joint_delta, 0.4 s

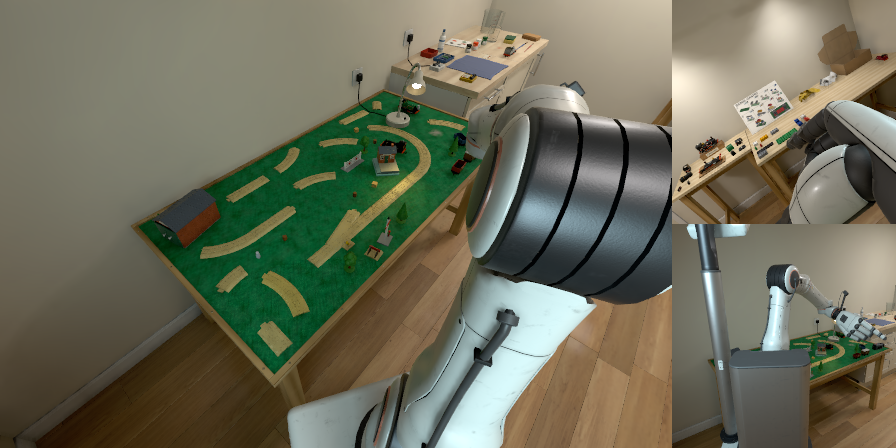R joints 37 4 114 -102 112 155, 241 -477 1233, -16 -87 -46, -99 17 4, 97, tips 21 -16 175, 22 143 178, 9 62 105, -14 57 94, -30 56 85. Torso joints 551. Base. Head -16 47. Camera 15 136 1617, 66 -19 -73, -27 -96 0

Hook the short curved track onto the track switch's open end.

R500502499500501499501t500500500i500505498m500500500r500500500l501500501 B551448578
